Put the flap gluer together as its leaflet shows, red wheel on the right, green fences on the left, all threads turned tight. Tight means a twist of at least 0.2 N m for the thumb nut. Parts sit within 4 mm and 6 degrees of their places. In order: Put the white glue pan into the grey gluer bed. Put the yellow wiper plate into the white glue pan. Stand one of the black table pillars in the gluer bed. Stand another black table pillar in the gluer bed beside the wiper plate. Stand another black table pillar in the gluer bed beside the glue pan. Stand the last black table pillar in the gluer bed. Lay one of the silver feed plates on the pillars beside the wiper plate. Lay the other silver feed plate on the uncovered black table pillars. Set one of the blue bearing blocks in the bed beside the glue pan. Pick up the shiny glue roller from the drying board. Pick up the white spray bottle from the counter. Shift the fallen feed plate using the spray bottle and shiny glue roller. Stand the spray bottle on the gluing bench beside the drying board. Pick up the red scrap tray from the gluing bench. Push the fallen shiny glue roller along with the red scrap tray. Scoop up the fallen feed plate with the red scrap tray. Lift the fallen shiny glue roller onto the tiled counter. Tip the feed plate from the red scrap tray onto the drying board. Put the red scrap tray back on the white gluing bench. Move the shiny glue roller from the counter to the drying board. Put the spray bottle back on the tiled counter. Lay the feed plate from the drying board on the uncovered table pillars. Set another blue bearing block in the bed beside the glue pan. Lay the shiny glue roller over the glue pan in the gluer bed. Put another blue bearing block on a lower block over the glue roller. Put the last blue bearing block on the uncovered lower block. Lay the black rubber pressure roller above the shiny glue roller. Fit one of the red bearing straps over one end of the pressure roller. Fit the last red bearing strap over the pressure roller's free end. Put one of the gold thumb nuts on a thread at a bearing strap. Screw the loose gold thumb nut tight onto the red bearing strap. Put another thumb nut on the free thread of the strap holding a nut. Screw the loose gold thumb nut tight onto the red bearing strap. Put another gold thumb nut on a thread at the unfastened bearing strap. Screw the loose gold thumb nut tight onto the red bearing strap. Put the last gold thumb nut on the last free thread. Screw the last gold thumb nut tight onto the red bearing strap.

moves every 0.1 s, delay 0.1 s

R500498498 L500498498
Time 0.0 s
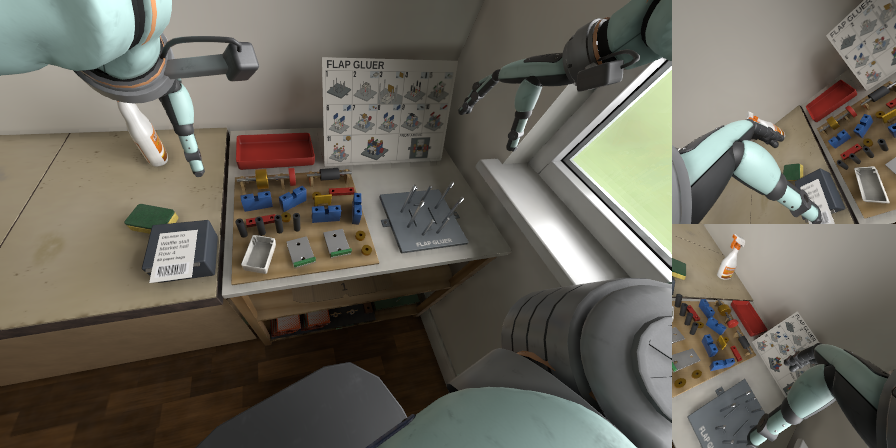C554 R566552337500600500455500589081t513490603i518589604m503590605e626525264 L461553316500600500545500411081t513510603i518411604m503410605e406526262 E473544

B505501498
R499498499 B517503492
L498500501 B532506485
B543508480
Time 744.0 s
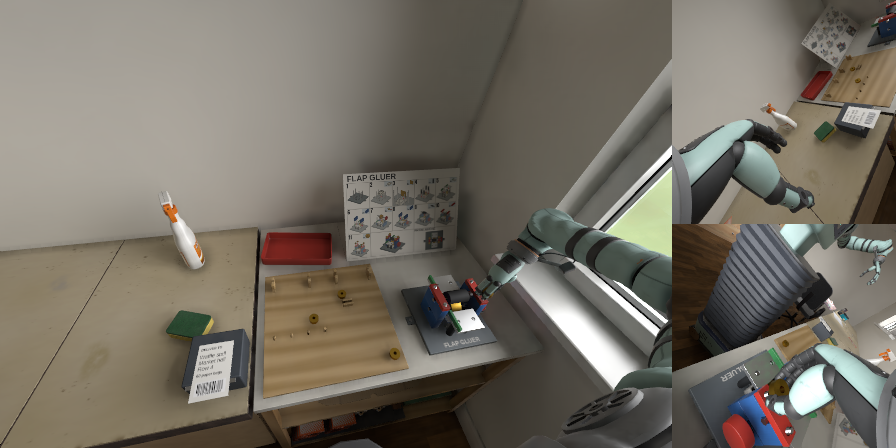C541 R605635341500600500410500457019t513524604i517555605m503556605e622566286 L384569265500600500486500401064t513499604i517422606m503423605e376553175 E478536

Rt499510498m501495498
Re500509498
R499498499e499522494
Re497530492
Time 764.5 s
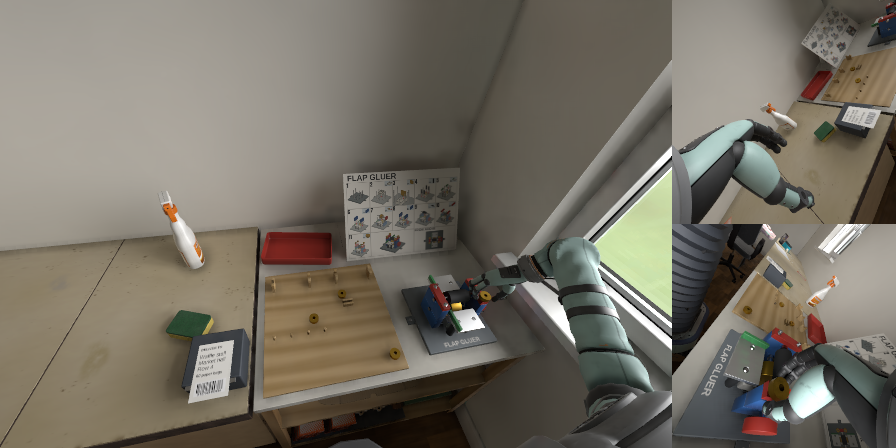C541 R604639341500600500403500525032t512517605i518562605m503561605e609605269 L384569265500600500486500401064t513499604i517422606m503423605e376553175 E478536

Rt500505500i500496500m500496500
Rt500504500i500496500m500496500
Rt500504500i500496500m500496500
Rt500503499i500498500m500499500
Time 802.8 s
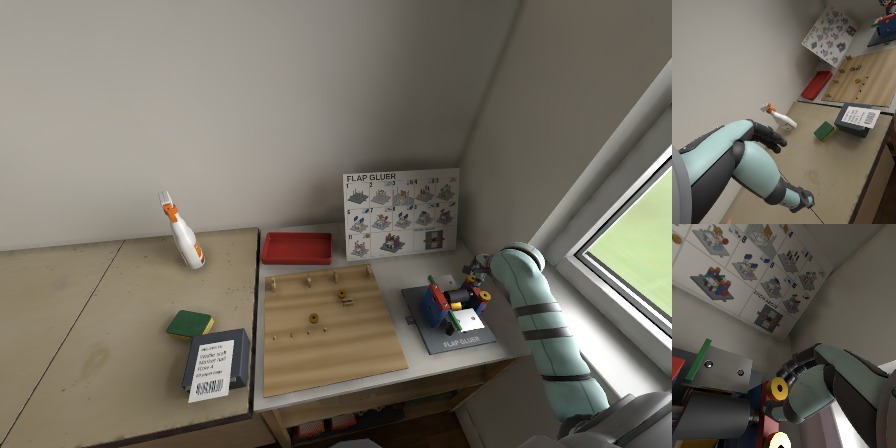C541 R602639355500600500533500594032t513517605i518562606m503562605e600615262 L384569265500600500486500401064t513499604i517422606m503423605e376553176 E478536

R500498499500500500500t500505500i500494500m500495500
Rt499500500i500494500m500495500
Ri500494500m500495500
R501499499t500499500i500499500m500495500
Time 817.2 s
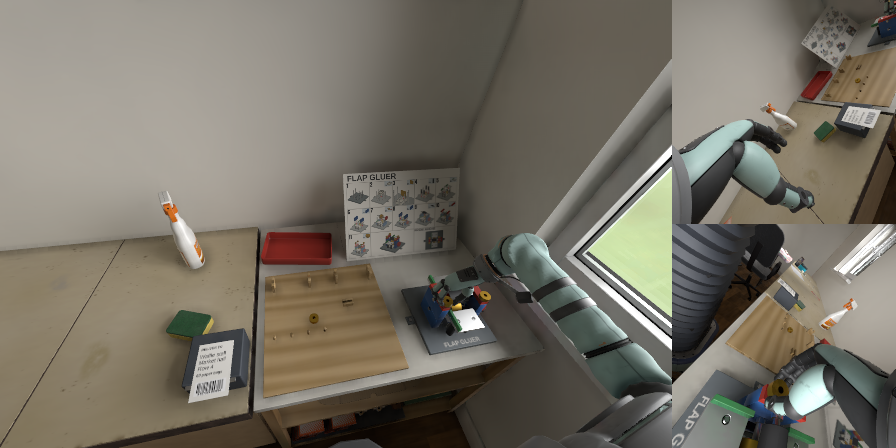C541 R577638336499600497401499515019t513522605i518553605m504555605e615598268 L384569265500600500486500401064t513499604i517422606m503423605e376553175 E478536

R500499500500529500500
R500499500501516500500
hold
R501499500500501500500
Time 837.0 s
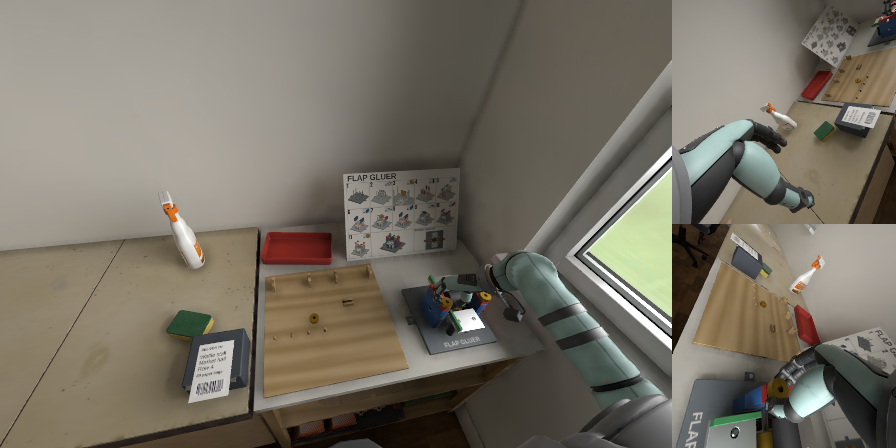C541 R577639336500600500413500549019t512522604i518554605m504553605e614604257 L384569265500600500486500401064t513499604i517422606m503423605e376553175 E478536

R501498499500509500500
R501499499500520500500t503520493
R501499499500526500500e493510483
R501498499500528500500
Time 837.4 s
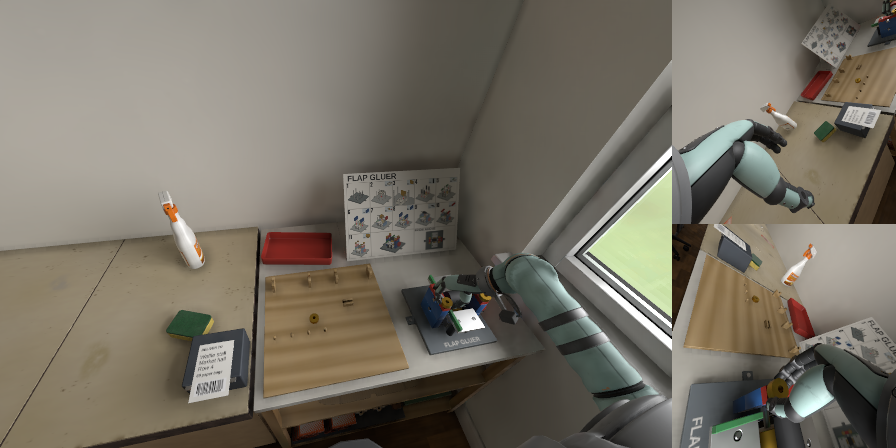C541 R577639336500600500421500561018t510522604i518553605m503553605e613605254 L384569265500600500486500401064t513499604i517422606m503423605e376553175 E478536

R502498499501528500500
R502499499501527500500e486513487
R502499499500528500500t508520493
R502498499500528500500
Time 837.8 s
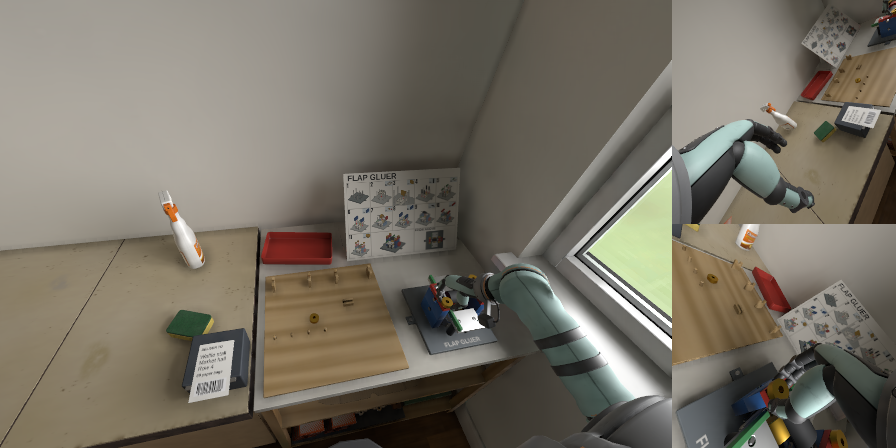C541 R577639336500600500453500588018t508522604i518553605m503553605e609610248 L384569265500600500486500401064t513499604i517422606m503423605e376553175 E478536

R502499499500528500500
R503499499500527500500e476517498
R504499499500519500500i499486495m500489496
hold
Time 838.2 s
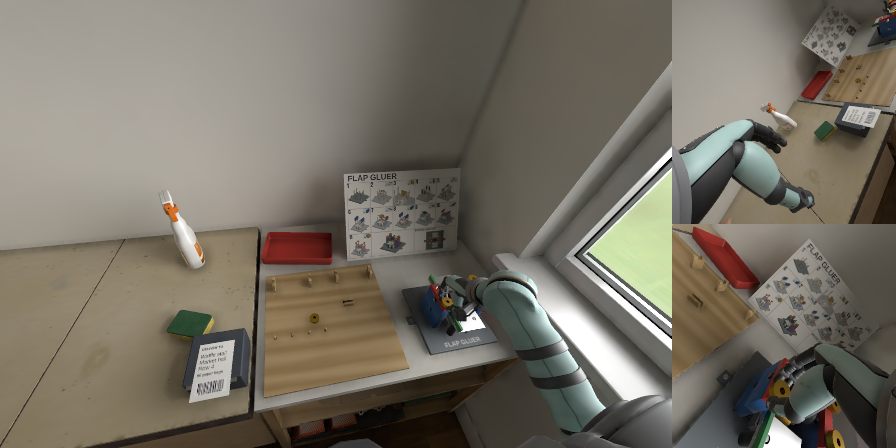C541 R577639336499600500492500600017t512523603i518551605m503555606e600616246 L384569265500600500486500401064t513499604i517422606m503423605e376553175 E478536

R505499499500502499500
Rt507520494
Rt506517495i499489496m500490496
R504499499t502507499i499495499m500496499
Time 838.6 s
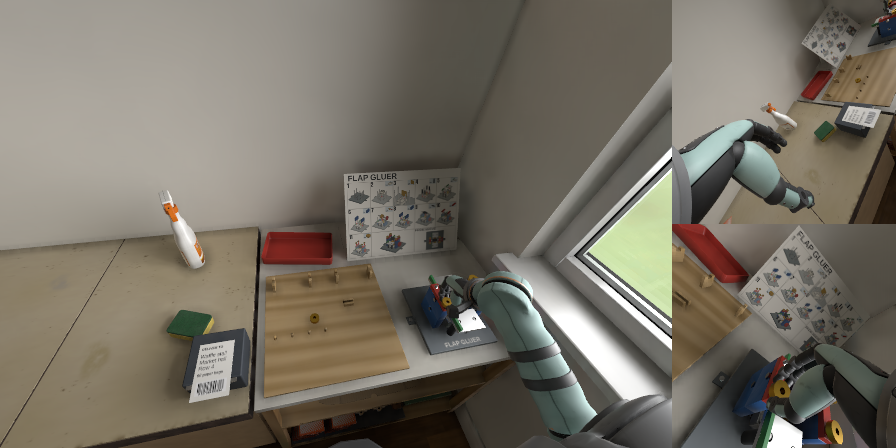C541 R577639336500600500498500600017t511523604i519551605m503555606e599618246 L385569265500600500486500401064t513499604i517422606m503423605e377553175 E478536

Rt499500500i499500500m501500500
Rt499499500i499501500m501501500
Rt500498500i499501500m500502500
Rt500498499i500501499m500502499
Rt500496499i500503499m500505499
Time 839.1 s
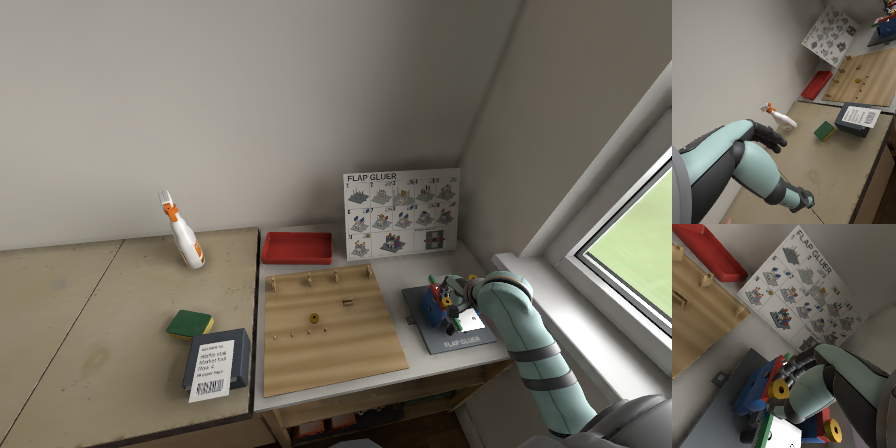C541 R577639336500600500499500600022t511521604i519554606m503557606e598618246 L384569265500600500486500401064t513499604i517422606m503423605e376553175 E478536

Rt501495501i499508499m500505500
Rt501497501i499508499m500504500
Rt501499501i499506500
R500499499500499500500t501501500i499501500
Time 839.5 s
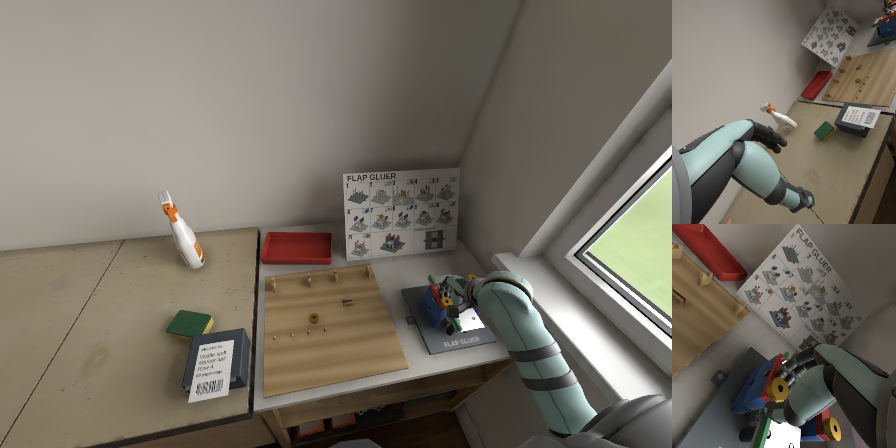C541 R577639336500600500499500600032t511516604i518561605m503561605e598618246 L384569265500600500486500401064t513499604i517422606m503423605e376553175 E478536

R500499499500484500500
R501499499500466500500
R502499500500457500500i500499500e533473509
R501499500500454501500e527476515
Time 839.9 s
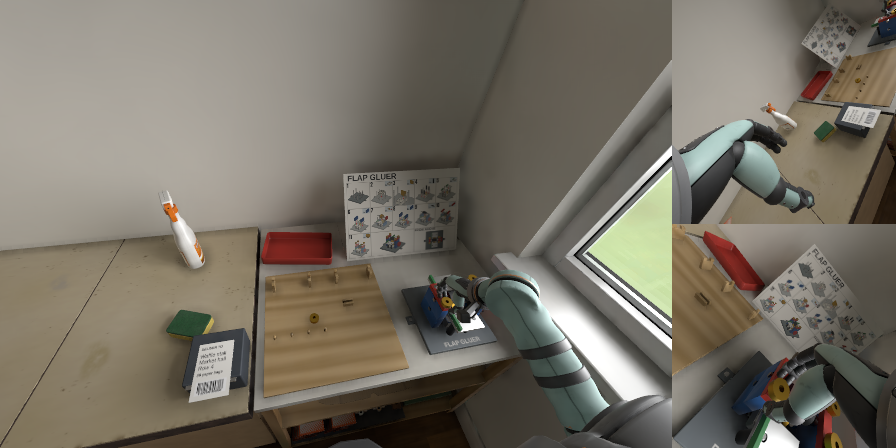C541 R577639336500600500474500597033t512517604i517562605m503562605e605613246 L384569265500600500486500401064t513499604i517422606m503423605e376553176 E478536

R501499500500454501500
R501499500500456501500e515481526
R500498500500470501500
R500498500500488500500t500501500i500499500m500499500
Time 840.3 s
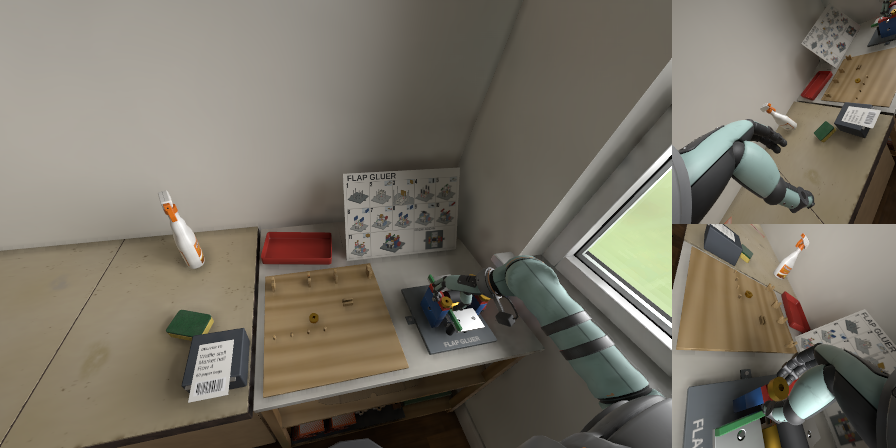C541 R577639336500600500418500558032t512517604i518562605m503562605e615603255 L384569265500600500486500401064t513499604i517422606m503423605e376553176 E478536

Rt500504500i500496500m500495500
Ri500496500
Rt500504500i500496500m500495500
Rt500503500i500496500m500495500
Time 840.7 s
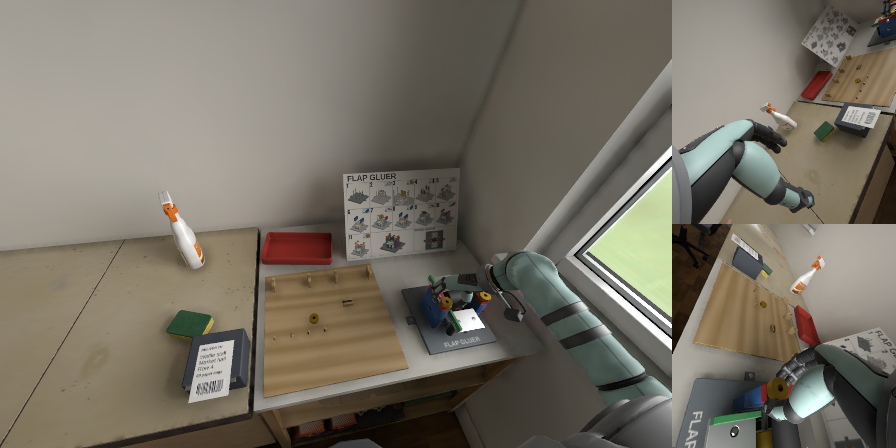C541 R577639336500600500413500549026t512520604i517559605m503558605e615602257 L384569265500600500486500401064t513499604i517422606m503423605e376553175 E478536

Rt500503500i500496500m500495500
Rt500498500i500501500m500495500
Rt501506499i500496499m500499499
Rt501515496i500491497m500497498
hold
Rm501496498
Rt501514496i499491498m501495498
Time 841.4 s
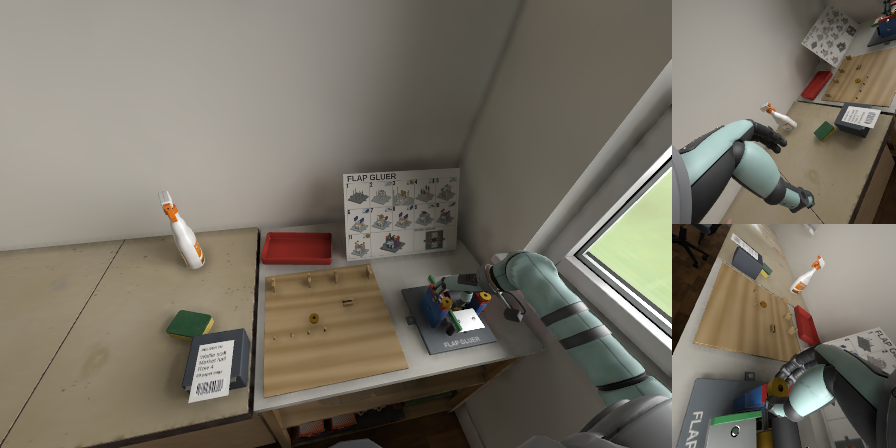C541 R577639336500600500413500549020t513523604i518555605m503555605e615602257 L384569265500600500486500401064t513499604i517422606m503423605e376553175 E478536

R500498499500501500500t501515496i499490497m501494498
R500499499500509500500t501516495
R500499499500518500500
R500498499500523500500t502518495i499489497m500493498e494509485
R501498500500525500500t504519494m500492497
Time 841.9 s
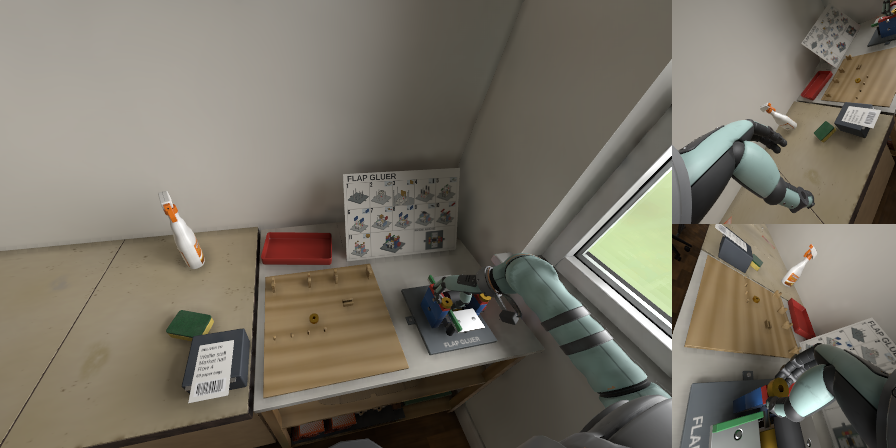C541 R577639336500600500420500560019t511523604i518555605m504555605e615603254 L384569265500600500486500401064t513499604i517422606m503423605e376553175 E478536

R501499500500525500500t506521493i499487496m500491497
R500499499501524500500t507521493i499486495
R500498499501524500500e487513489
R500498499500525500500t509520493
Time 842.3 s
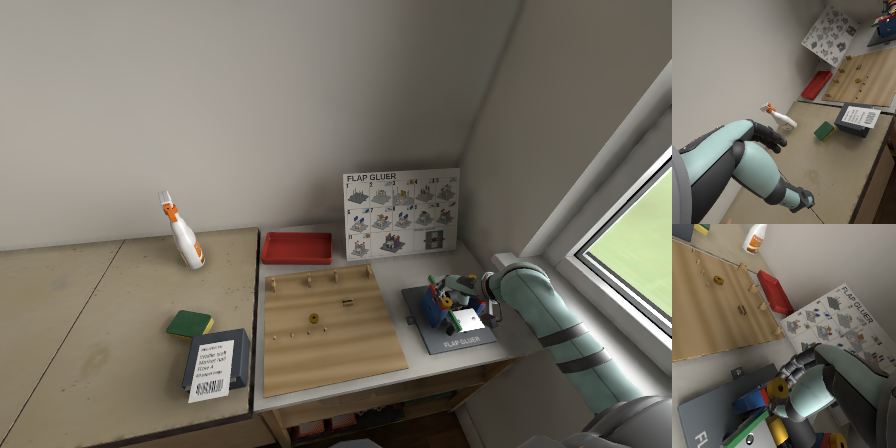C541 R577639336500600500448500585017t508524603i518554605m504553605e611607249 L384569265500600500486500401064t513499604i517422606m503423605e376553175 E478536

R500498499500525500500
R500498499500524500500t513520493
R500498499500516500500
R500498498500506500500t516520493
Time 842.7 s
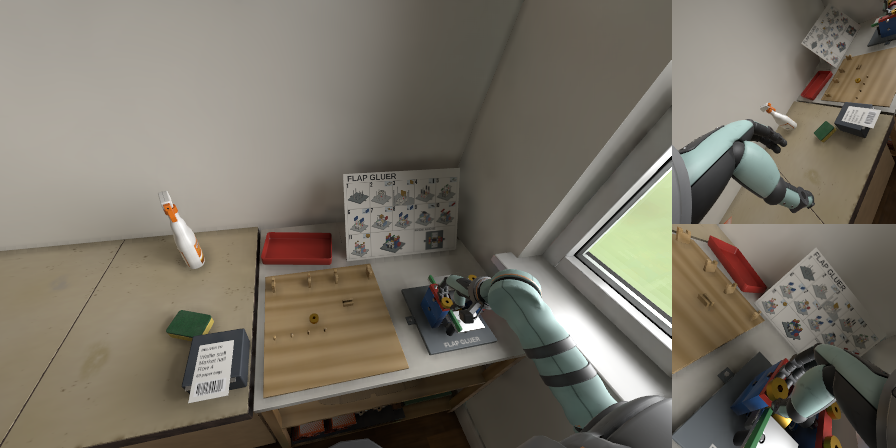C541 R577639336500600500483500599016t505525603i518554605m504553605e605613246 L384569265500600500486500401064t513499604i517422606m503423605e376553175 E478536

hold
hold
R497498498500500500500t511516495i499487496m500498499
Rt505507499i500494499m500500499
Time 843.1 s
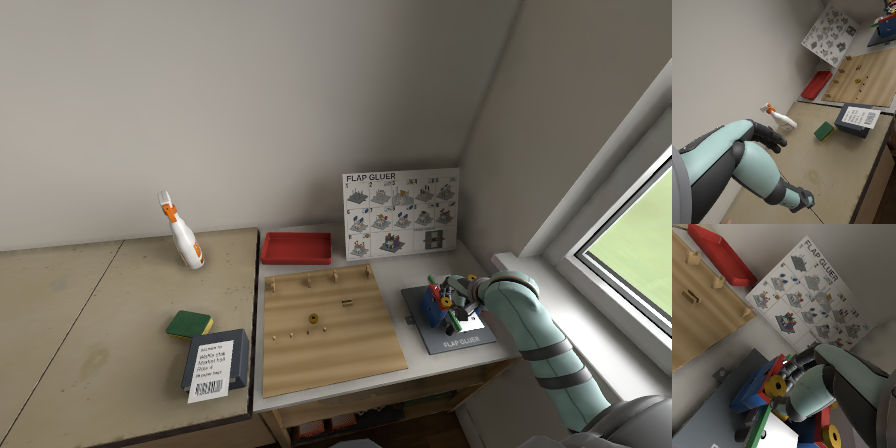C541 R578640336500600500488500599013t508526603i518555605m504549604e603614246 L384569265500600500486500401064t513499604i517422606m503423605e375553175 E478536

Rt499499500i501500500m500501500
Rt499499500i500501500m500502501
Rt500498500i500501500m500502501
Rt501498500i500502500m500503500
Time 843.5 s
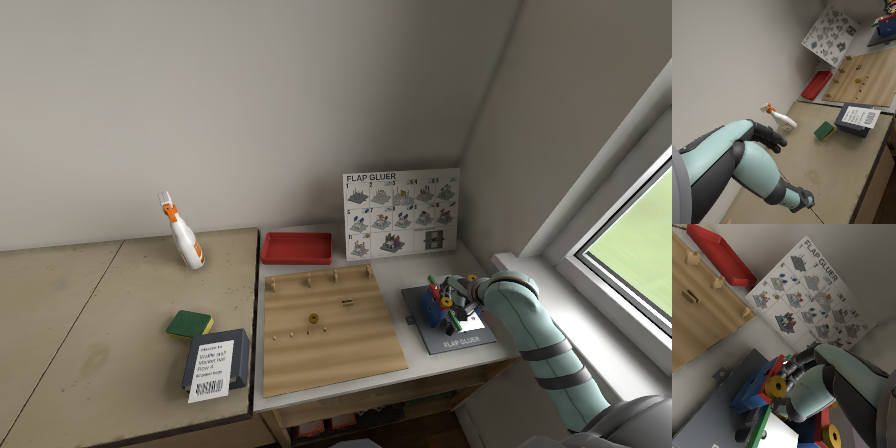C541 R578639336500600500489500599016t506525603i518557605m503551604e603614246 L384569265500600500486500401064t513499604i517422606m503423605e376553175 E478536

Rt501495500i500504500m500505500
Rt504493501i500506500m500510500
Rt506493501m500510500
Rt505496501i500501500m500507501
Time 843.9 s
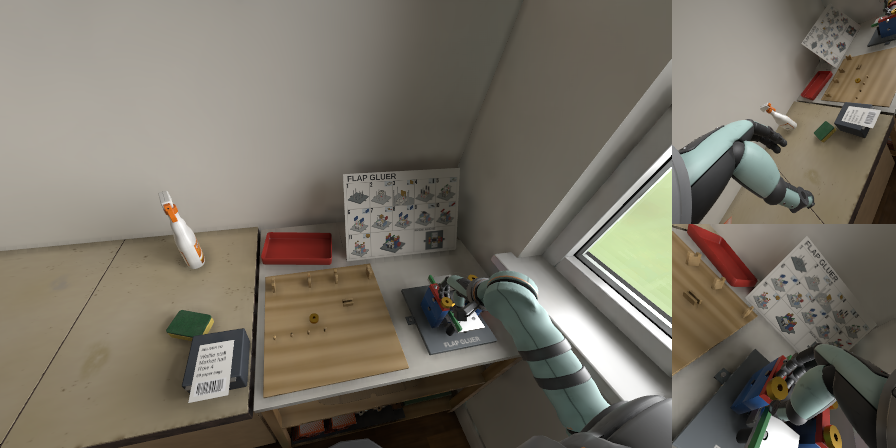C541 R577639336500600500489500599026t507520603i518561605m503557604e603614246 L384569265500600500486500401064t513499604i517422606m503423605e376553175 E478536

R500499500500499500500m500502501
R500499500500486500500t501500500m500499500e510493502
R500499499500469500500t501501500m500498500
R501499499500461500500e526476510
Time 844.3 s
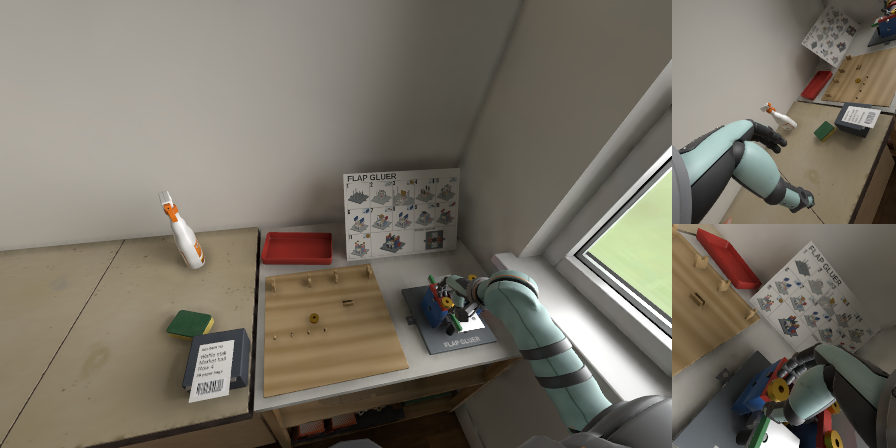C541 R577639336500600500480500598034t512516604i518562605m503563605e605612246 L384569265500600500486500401064t513499604i517422606m503423605e376553175 E478536

R502499499500459500500e521478515
R502499500500459500500
R501499500500460500500e511484524
R500498500500473501500
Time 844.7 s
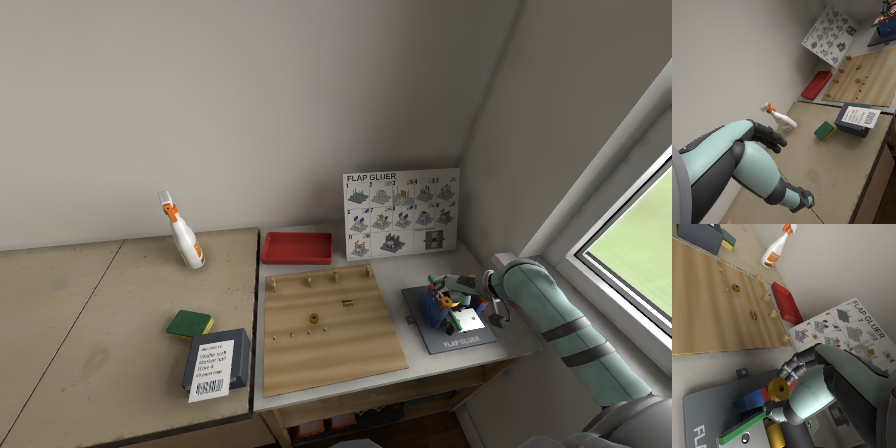C541 R577639336500600500427500568032t512517604i518562605m503561605e615603253 L384569265500600500486500401064t513499604i517422606m503423605e376553176 E478536

Rt500501500i500498500m500499500
Rt500504500i500495500m500495500
hold
R501498499500500500500t500504500i500495500m500495500
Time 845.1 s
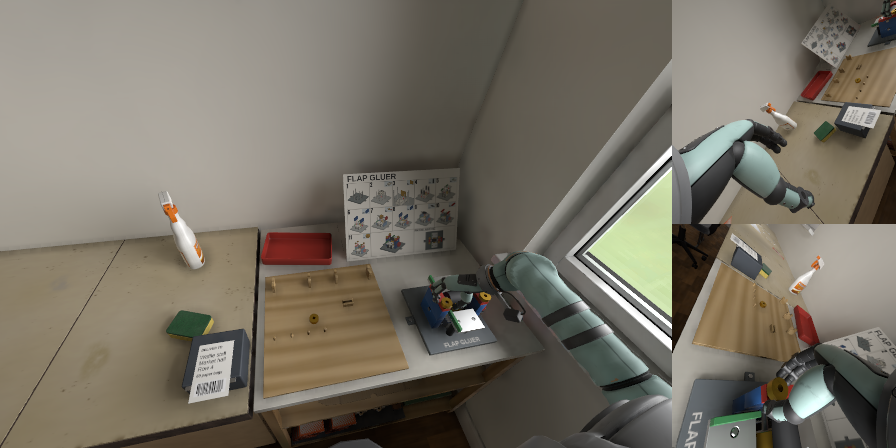C541 R577640336499600500413499549029t512518604i518560605m503560605e616601257 L384569265500600500486500401064t513499604i517422606m503423605e376553175 E478536

R501499499t500504500i500495500m500495500
R500499499t500504500i500495500m500495500
Rt500501500i500498500m500499500
Rt501510498i499493498m500498499
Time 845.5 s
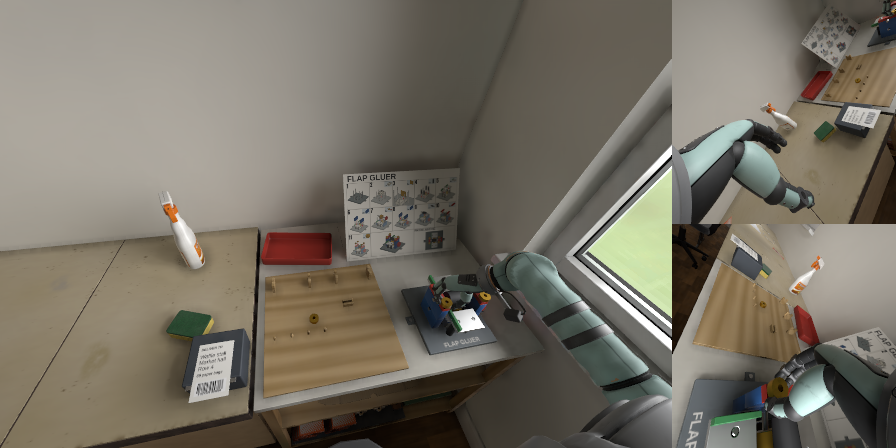C541 R577639336499600500413499549022t513521605i518556606m503555606e616601257 L384569265500600500486500401064t513499604i517422606m503423605e376553175 E478536

Rt502519494i499488496m501495497
Rt502523492i499486495m501493497
hold
Rt502522492i499485494m500492497
hold
R500498500500508500500i499485495
R500498500500519500500
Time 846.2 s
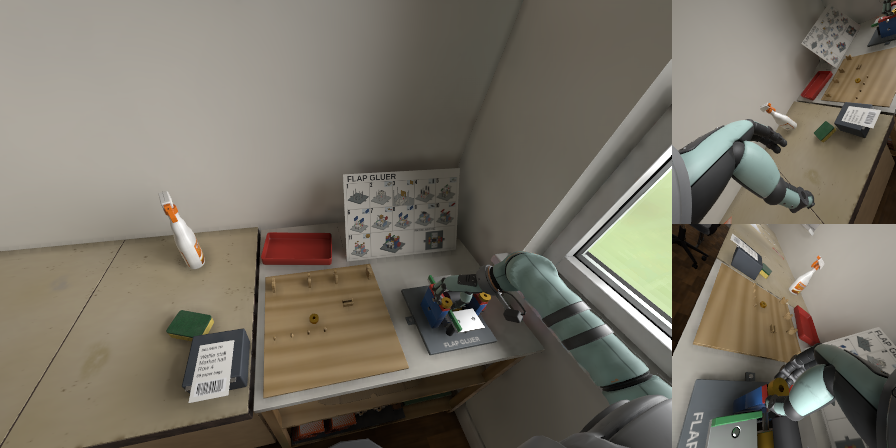C541 R577640336499600500414500551018t513523604i518554605m503554605e616601257 L384569265500600500486500401064t513499604i517422606m503423605e376553175 E478536

R501498500500524500500
R501499500500525500500e494510486
R501499500500525500500
R501498500500525500500t508522493m501491497
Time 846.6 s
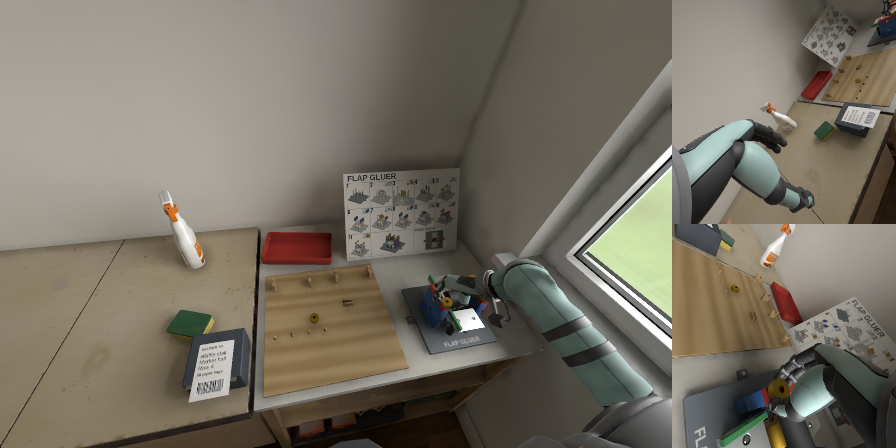C541 R577639336499600500437500577018t508524604i519553605m503555605e615603252 L384569265500600500486500401064t513499604i517422606m503423605e376553176 E478536

R502499501500525500500e487513490
R502499501500525500500t511522492
R501498499500525499500
R500498499500524499500
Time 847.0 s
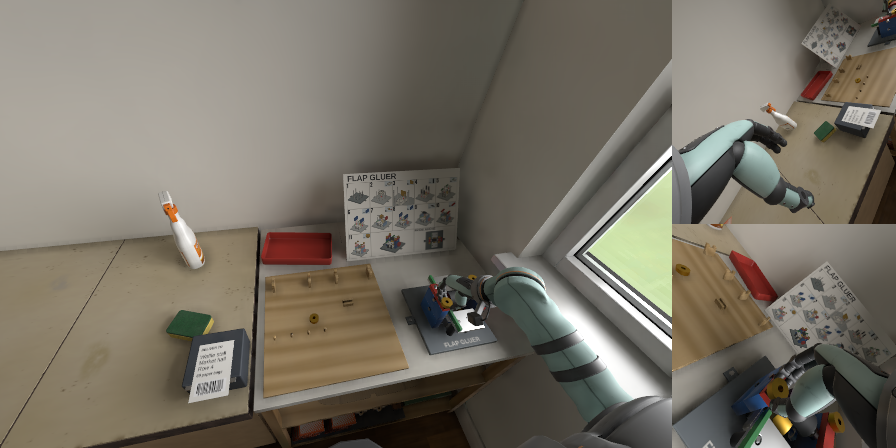C541 R577639336499600500470500595017t507524604i519554605m504553605e610608247 L384569265500600500486500401064t513499604i517422606m503423605e376553175 E478536

R500498499501516500500t513522493
hold
R501499499500502500500t515522492
hold
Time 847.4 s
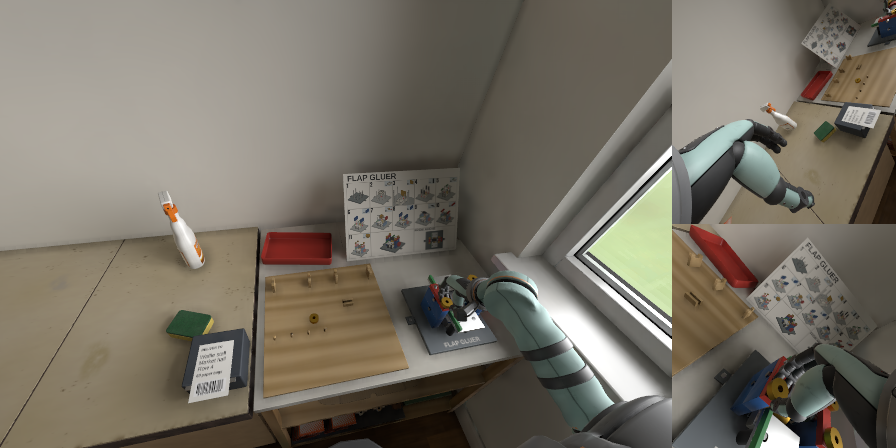C541 R577639336499600501488499599016t506524604i519553605m504553605e605612246 L384569265500600500486500401064t513499604i517422606m503423605e376553175 E478536

R500498499t512519494i498488496m500493498
Rt505508498i499494498m500497499
Rt499500500i500499500m500501500
Rt499499500i500501500
Rt500498500i500502500m500502500
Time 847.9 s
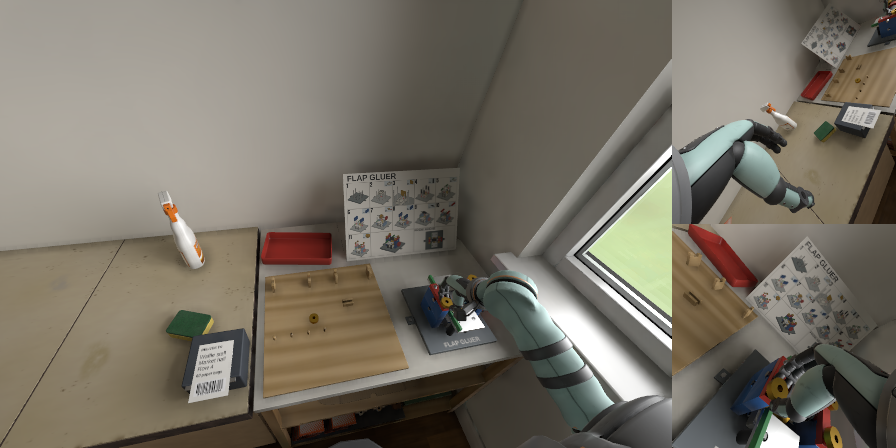C541 R577639336500600500488500599018t506523604i519554605m504554605e605612246 L384569265500600500486500401064t513499604i517422606m503423605e376553175 E478536

R501499499500500500500t501498500i500502500m500502500
R501499499t501496500i500504500m500505500
Rt504493501i500507500m500507500
Rt505495501i499506500
